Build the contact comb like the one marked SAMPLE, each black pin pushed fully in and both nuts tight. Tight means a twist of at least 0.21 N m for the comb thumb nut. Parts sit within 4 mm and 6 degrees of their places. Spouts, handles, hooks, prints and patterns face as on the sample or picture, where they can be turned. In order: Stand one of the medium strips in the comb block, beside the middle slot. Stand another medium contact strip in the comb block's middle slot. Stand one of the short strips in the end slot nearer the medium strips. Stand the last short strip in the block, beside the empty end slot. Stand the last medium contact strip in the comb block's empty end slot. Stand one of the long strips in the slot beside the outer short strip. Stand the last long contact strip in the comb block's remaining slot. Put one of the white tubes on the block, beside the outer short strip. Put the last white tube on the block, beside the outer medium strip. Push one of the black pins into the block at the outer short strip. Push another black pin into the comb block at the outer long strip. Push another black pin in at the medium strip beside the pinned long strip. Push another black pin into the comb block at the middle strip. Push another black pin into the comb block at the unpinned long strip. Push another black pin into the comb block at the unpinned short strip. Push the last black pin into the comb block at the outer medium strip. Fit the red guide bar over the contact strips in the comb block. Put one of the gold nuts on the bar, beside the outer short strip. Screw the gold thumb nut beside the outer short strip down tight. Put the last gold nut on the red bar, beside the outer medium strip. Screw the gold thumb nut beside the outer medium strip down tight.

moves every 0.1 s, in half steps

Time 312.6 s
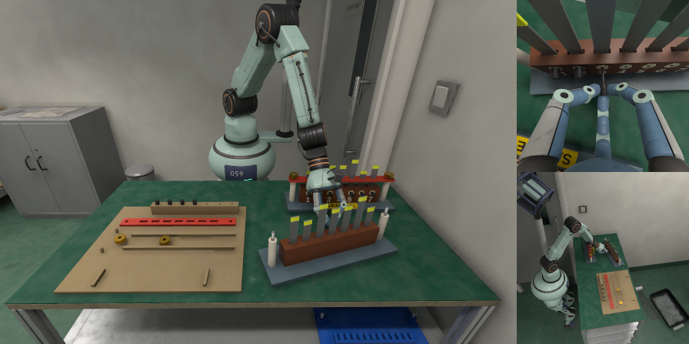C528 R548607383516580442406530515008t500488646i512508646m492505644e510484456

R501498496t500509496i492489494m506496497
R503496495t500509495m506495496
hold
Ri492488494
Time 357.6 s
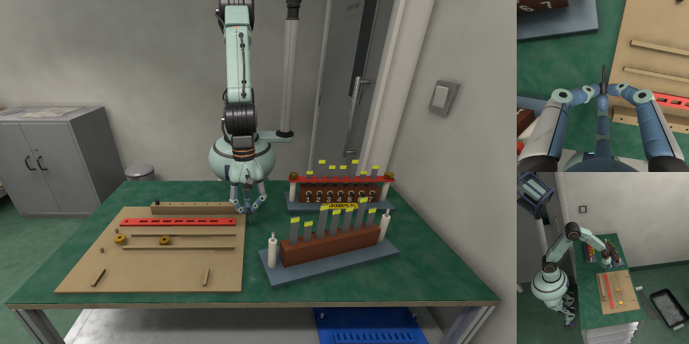C528 R491600388506599486406511532008t500487646i512508646m493504643e481476456

R574508484466494493500
R578510483464494492500
R574510482464494494500
R568512483467494495500
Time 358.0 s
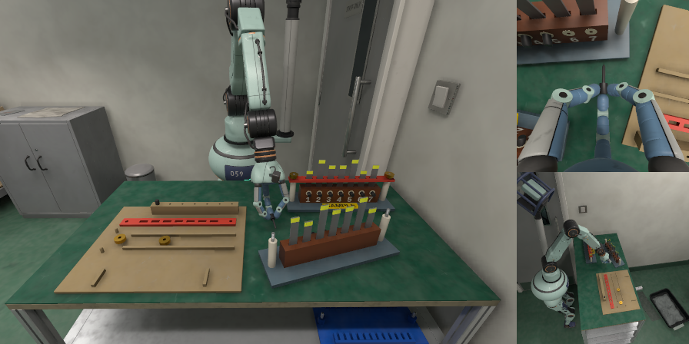C528 R508602384512591461406522524008t500487646i512508646m493504643e487475458

R557510487471496495500
R543506491477496496500
R539506493481496495500
R534514494483496497500
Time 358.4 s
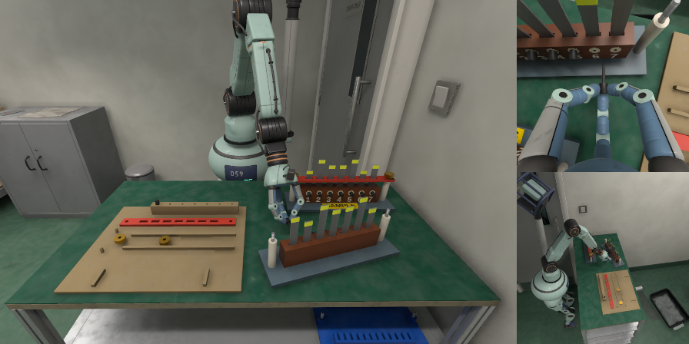C528 R517604381516583447406529517008t500487646i512508646m493504643e492477457

R527524493483496497500
R517520495489498498500
hold
hold
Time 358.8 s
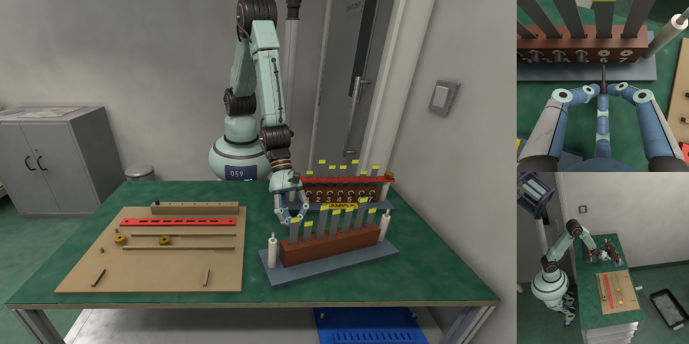C528 R521607380517580442406531514008t500487646i512508646m493504643e495480454

hold
hold
R502502486498498498500
R504504475496496499500i497493497
R505504479
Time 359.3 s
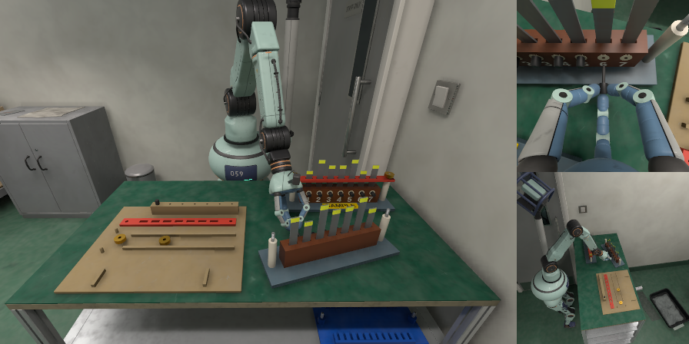C528 R521607378519578441406532512008t500487646i512508646m493504643e495481452

R504502489
R503498493
R503498493
R501500494
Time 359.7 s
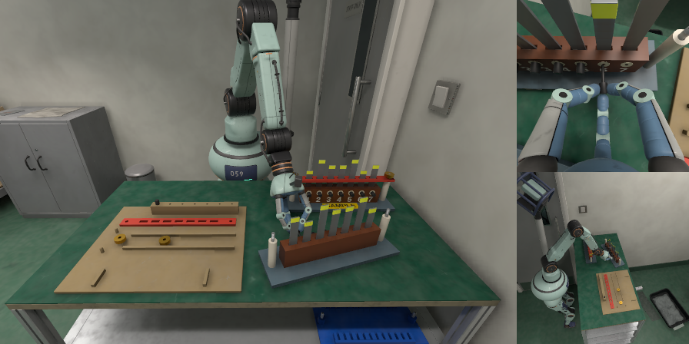C528 R522607376519578441406532512008t500487646i513508646m493504643e495482451

R501500494
R503500491
R503500491
hold
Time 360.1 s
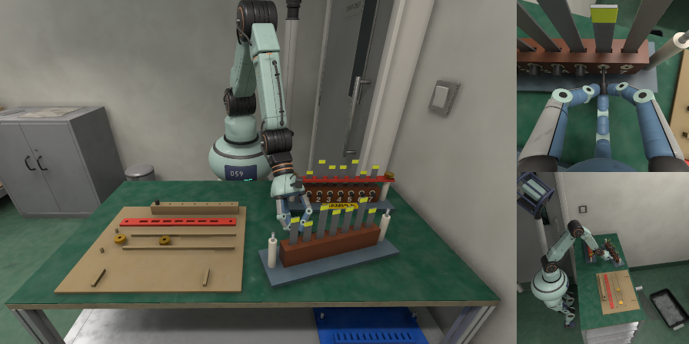C528 R522607375519578441406532512008t500487646i512508645m493504643e495482451

hold
Rt500505498i495491496m502499499
Rt500507497i492489494m505497497
Rt500508497m506497497
R501500496
R503500493i492489494
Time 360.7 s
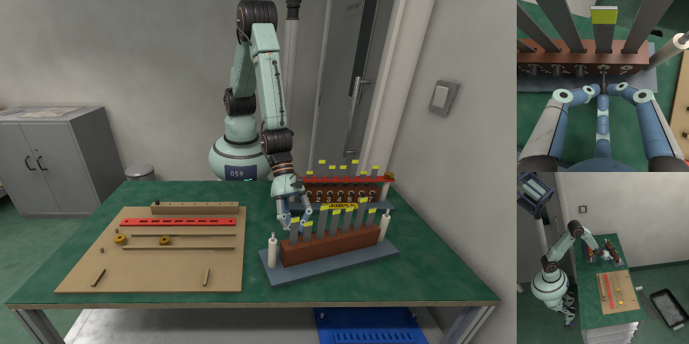C528 R522607375519578441406532512006t500488646i512508645m494504643e495482451

R503500491
R504500489
R504500487
R504500485
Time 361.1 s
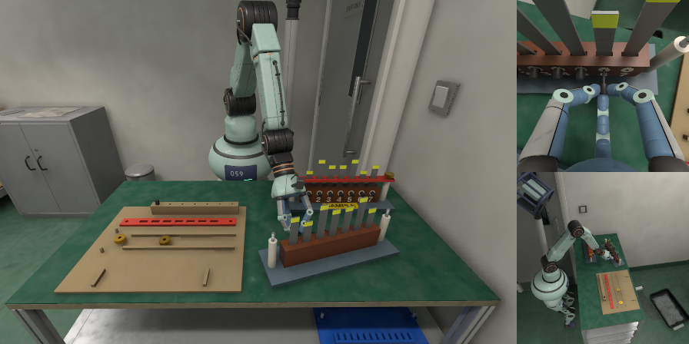C528 R522607374519579441406531512006t500488646i511508645m494504643e496483451

R503500483
R505500483
R505500483
R505500483
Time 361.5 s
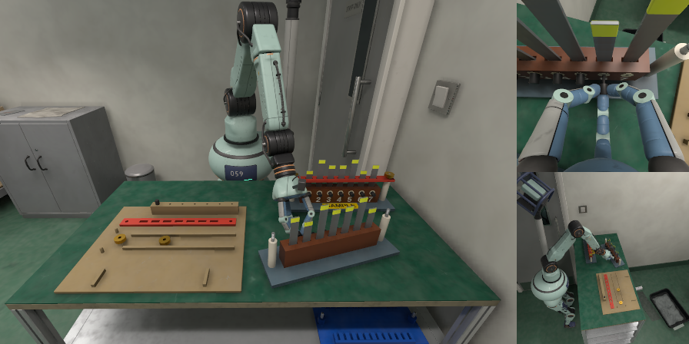C528 R523607371519579441406531512006t500488646i511508645m494504643e496483450

R505500483
R505500483
R505500483
R505500483t500508496i493488495
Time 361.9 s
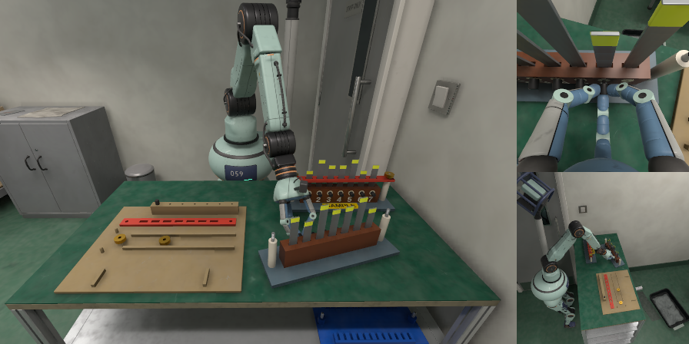C528 R524607369519579441406531512006t500488646i511508645m494504643e496484449

R505500483
R503500483
R504500485
hold
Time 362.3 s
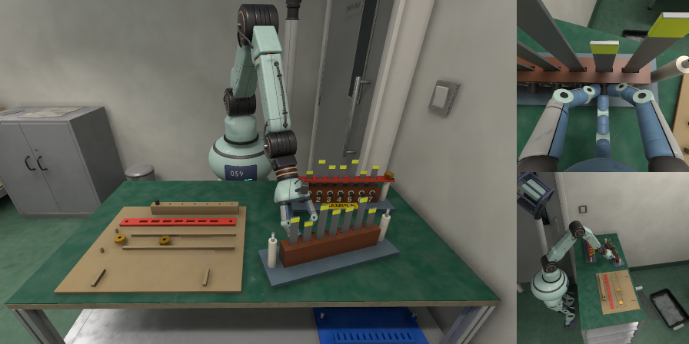C528 R524607368519579441406531512006t500488646i511508645m494504643e496485448

hold
hold
R502502489
R503502491t500507497i494487495m505498497
hold
R503500491
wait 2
R501500496
R500502500t500505497i495490496m504498498
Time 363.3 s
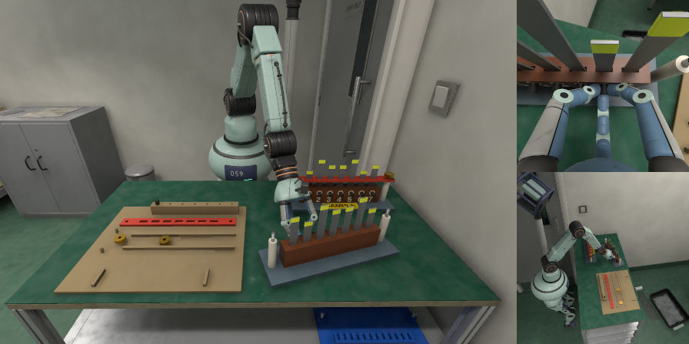C528 R524607368519578441406531512006t500488646i511508646m494504643e496485449

Rt500502499i498497499m501500499
Rt500499500i500501500m498501501
Rt500497500i502502500m496502501
Rt500496500i504502500m495503501
Rm496502500
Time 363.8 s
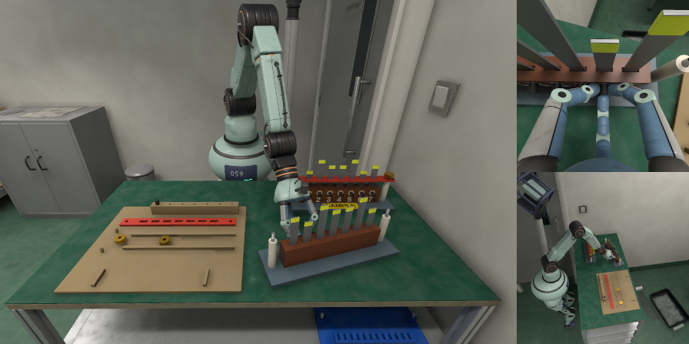C528 R524607368519578441406532512011t500486646i513510646m491505643e496485449

Rt500496500m498501500
Rt500496501
R500498500
R499490504t500496501i501500500
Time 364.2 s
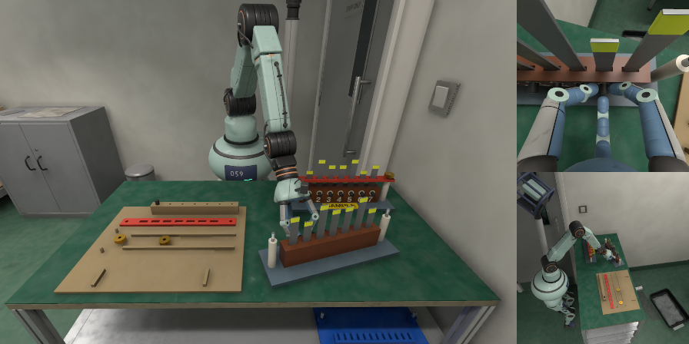C528 R524607368519578441406532512016t500483646i515511646m489507643e496485449

R495482509
R484476515507500503500t500498501i499500500
R470472517513502506500i500499500m497502501
R450476518519502507500i501499500m495502502
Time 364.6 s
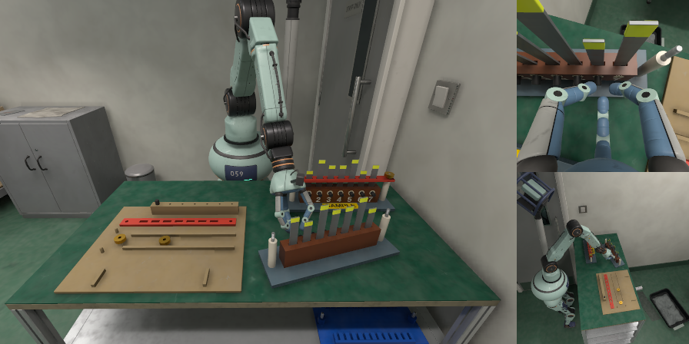C528 R519601372516582446405528514018t500480647i515510646m488507643e494480453

R437486521528502508500i502499501m495503503
R425492525532500509500m496502503
R415492526534500511500
R409490527536500510500m498501501
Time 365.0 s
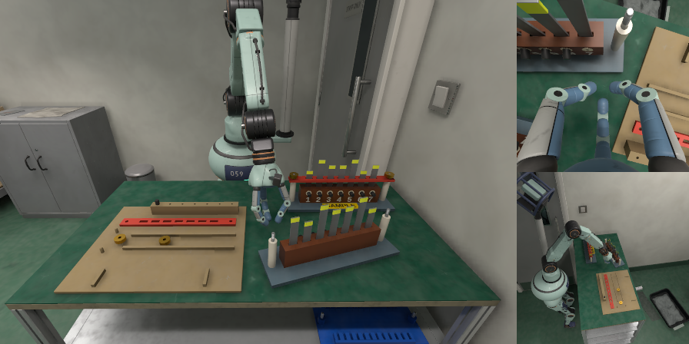C528 R502599378510594467404518520023t500480647i517510647m484510647e487477456

R407492528536500510500
R409494527535500513500
R411494525535502513500
R413494525535502513500
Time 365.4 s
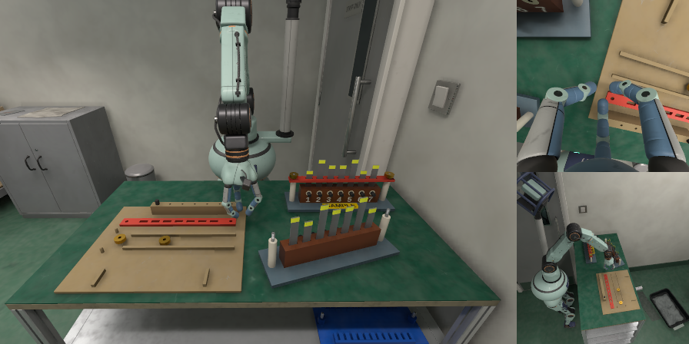C528 R485598384504599489403506523024t500480647i517510647m483510647e480477455

R411494525536502512500
R413494525536500510500
R413496525536500510500
R413496525535500513500
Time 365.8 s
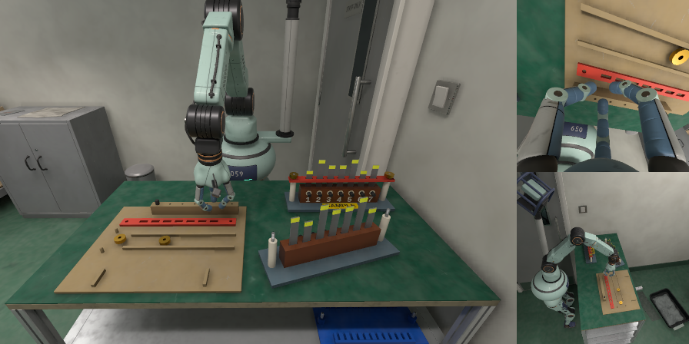C528 R463596391496598519403491523024t500480647i517510647m483510647e473482449

R413496525535500513500
R411494527536500512500
R411496525536500510500
R413498525534500511500
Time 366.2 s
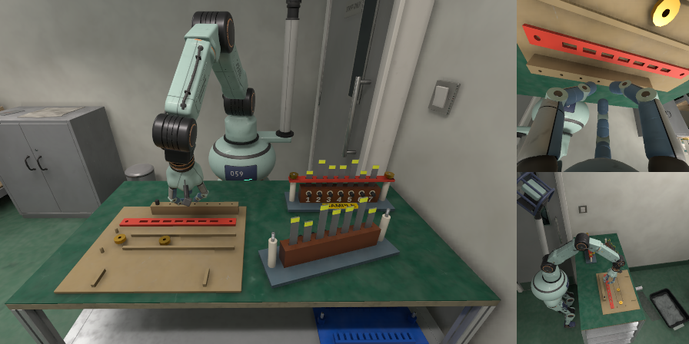C528 R443595398489589544404479519024t500480647i517510647m483510647e466490442

R411498527535502513500
R413498527535500513500
R415500524534500511500
R421502523534500511500
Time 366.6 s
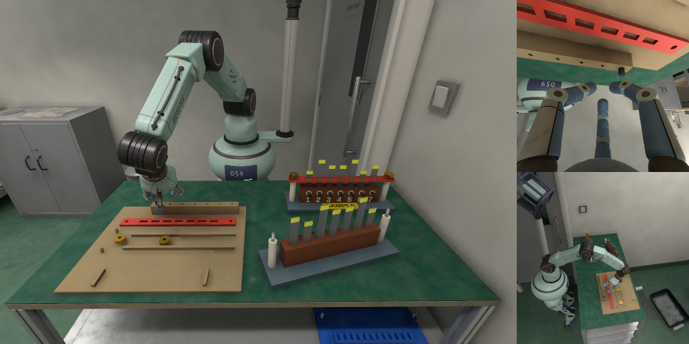C528 R424593404483574565407467513024t500480647i517510647m483510647e458501435

R431506522532500509500
R452518516524498508500
R469528511515498506500
R487522506
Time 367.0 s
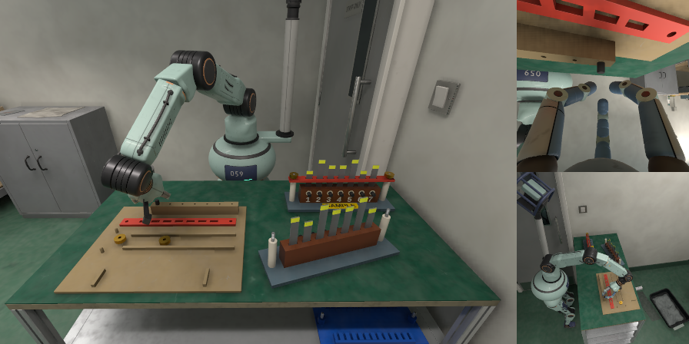C528 R415597407480562576408461507024t500480647i517510647m483510647e452513430

R496508503502500502500
hold
hold
R506508501
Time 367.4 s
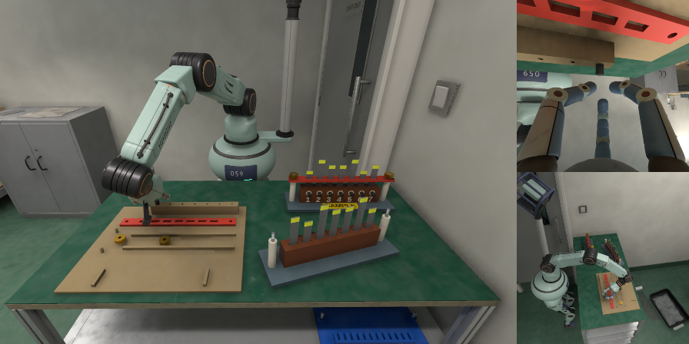C528 R415598408479562576408461507024t500480647i517510647m483510647e452514430

R508518501
R506524501
R502526500
R500522500
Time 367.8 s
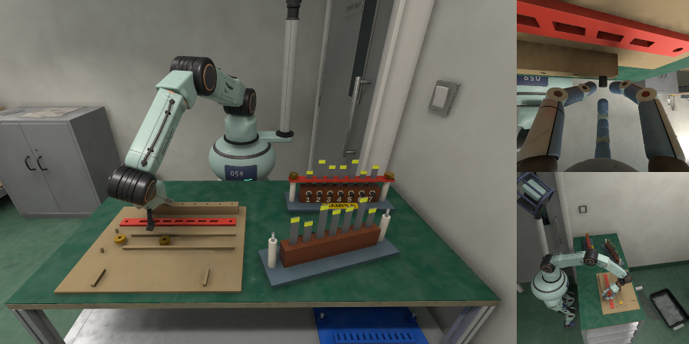C528 R416603408479562576408461507024t500480647i517510647m483510647e452517429

R500514500
R500508500
hold
Rt500499500
Rt500505500i495497500m505497500
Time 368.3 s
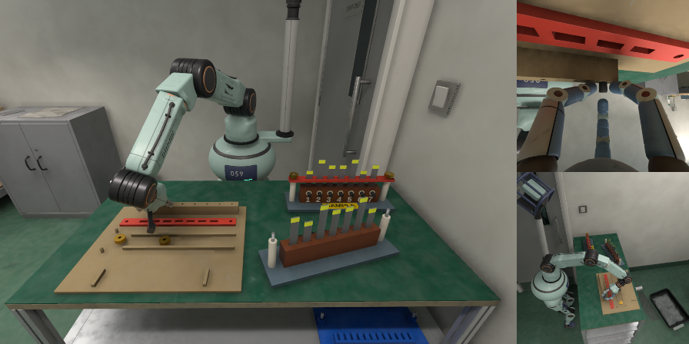C528 R416604408479562576408461507023t500481647i517510647m483510647e452518428

hold
Rt500505500i495497500
Rt500502499i497498498m503498498
Rt500505497i493496496m506496496
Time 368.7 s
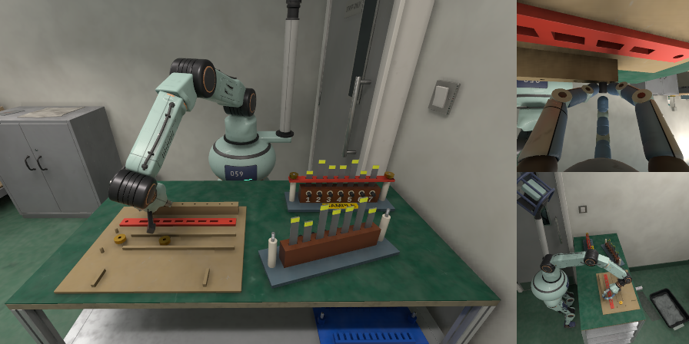C528 R416604408479562576408461507013t500485647i513508647m488507646e452518428

Ri493495496m506496497
Rt500505498
R500492500
R500484500
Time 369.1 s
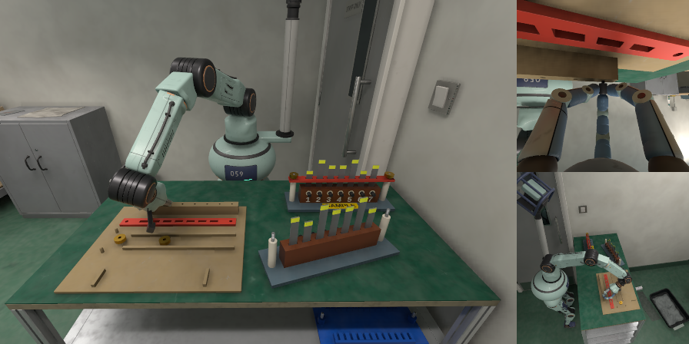C528 R416603408479562576408461507008t500486646i511508646m493504644e452517429

R500476500
R500470500
R500462500
R500460500i496494497
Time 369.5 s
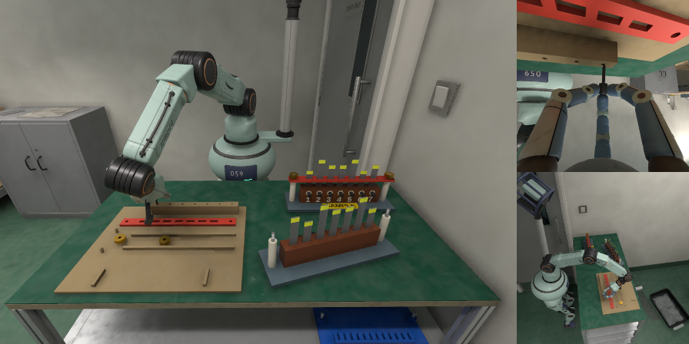C528 R416596408479562576408461507008t500486646i511508646m493504644e452513430

R500474500
hold
hold
hold
R500500500
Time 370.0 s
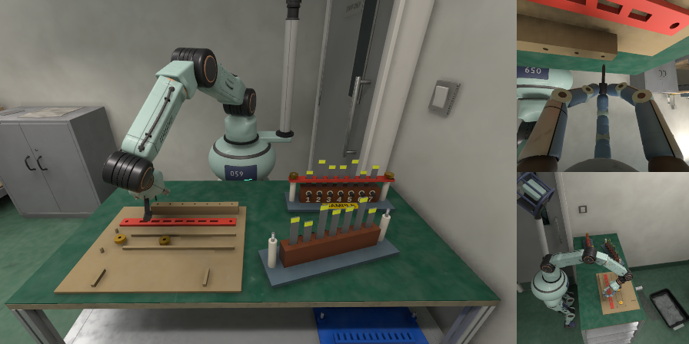C528 R416594408479562576408461507008t500486646i512508646m493504644e452512431

R508494499496500499500
R519486495489500498500
R535486490481500495500i497493497m502500499
R553494487470500493500
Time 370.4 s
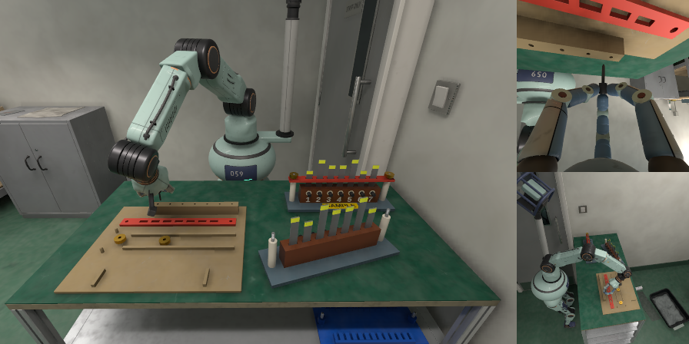C528 R421592406481570569407464511008t500486646i512507646m493504644e455506433

R568500483464500492500
R576504481464500492500
R582506478462500492500
R584508478462500490500i495495497m499500500
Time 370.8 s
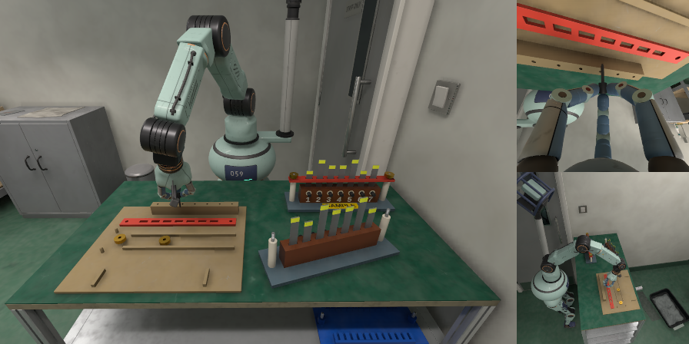C528 R436594402484585549406472518008t500486646i513507646m494504643e463492441

R584508478464498490500
R585508478462498490500
R584508478464500490500
R584508478464500488500
